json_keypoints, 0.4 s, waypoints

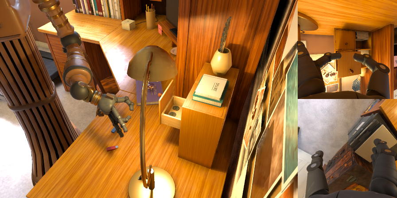R 699 -237 355, 0 0 -100, 0 100 0, 126, tips 0 -75 145, 23 74 147, 0 74 147, -23 74 147. L 432 487 153, 41 78 -47, -86 51 9, 28, tips 0 24 129, 23 -102 130, 0 -22 131, -23 -102 130. Camera 1078 364 816, -71 22 -67, 33 94 -4
{"right": {"points": [698.6, -236.8, 474.6, 698.7, -310.0, 354.7, 698.7, -163.9, 354.6], "thumb": [0.0, -75.3, 145.1], "index": [23.0, 73.6, 146.7], "middle": [0.0, 73.6, 146.7], "ring": [-23.0, 73.6, 146.7]}, "left": {"points": [382.5, 393.3, 209.9, 411.6, 499.0, 155.4, 452.8, 474.5, 151.3], "thumb": [0.0, 23.6, 129.0], "index": [23.0, -102.3, 129.5], "middle": [0.0, -22.1, 130.7], "ring": [-23.0, -102.3, 129.5]}}

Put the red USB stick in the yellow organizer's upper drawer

{"right": {"points": [698.9, -236.8, 474.5, 698.8, -309.9, 354.5, 698.9, -163.8, 354.4]}, "left": {"points": [424.7, 312.9, 160.8, 426.1, 396.3, 71.2, 472.6, 386.4, 75.4], "thumb": [0.0, 23.9, 128.3], "index": [23.0, -102.6, 129.3], "middle": [0.0, -22.4, 130.8], "ring": [-23.0, -102.5, 129.3]}}
